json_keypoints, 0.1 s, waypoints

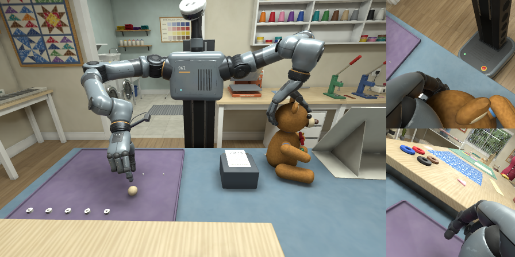R 637 -163 89, 14 16 -98, 98 15 17, 29, tips 17 15 123, 26 77 125, 6 44 75, -13 41 66. L 413 379 218, 5 43 -90, 18 89 43, 96, tips 17 14 121, 29 -104 123, 6 -107 123, -17 -98 121. Base. Camera 1102 101 469, -90 -11 -42, -11 99 -2
{"right": {"points": [620.1, -182.5, 206.7, 613.3, -166.8, 85.4, 661.1, -159.6, 93.6], "thumb": [16.6, 14.8, 123.4], "index": [26.3, 77.2, 125.0], "middle": [5.6, 43.5, 74.5], "ring": [-13.1, 40.5, 66.3]}, "left": {"points": [407.4, 327.9, 326.8, 423.5, 430.6, 243.4, 402.8, 327.9, 193.6], "thumb": [16.9, 14.0, 121.2], "index": [28.9, -103.7, 123.2], "middle": [5.6, -106.8, 123.5], "ring": [-17.1, -97.7, 120.9]}, "base": [0.0, 0.0, 0.000]}

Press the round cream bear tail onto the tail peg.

{"right": {"points": [626.3, -133.6, 198.5, 619.4, -164.1, 80.0, 663.7, -142.4, 82.1], "thumb": [17.3, 14.6, 123.4], "middle": [5.6, 43.5, 74.6], "ring": [-13.3, 40.7, 66.3]}, "left": {"points": [408.3, 327.5, 327.2, 422.7, 427.6, 243.1, 404.5, 332.1, 195.7], "thumb": [18.6, -32.9, 122.1], "index": [24.9, -61.9, 124.1], "middle": [5.6, -81.8, 123.5], "ring": [-15.2, -89.7, 121.8]}}
